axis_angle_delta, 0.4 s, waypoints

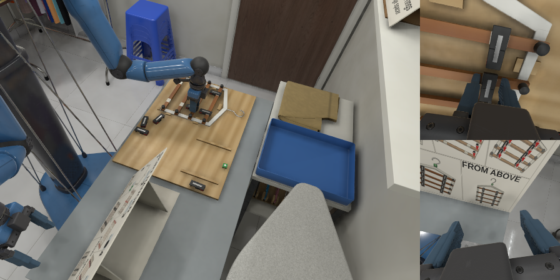R 345 -428 177, 48 4 -88, 38 -91 18, 94. L 480 321 42, -5 -1 -100, 0 -100 1, 32. Base. Camera 770 -510 920, -14 60 -78, 94 33 8

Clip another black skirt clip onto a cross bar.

right position: 0.0 0.0 0.0
left position: 0.3 -0.3 1.5
base: 0.0 0.0 0.0
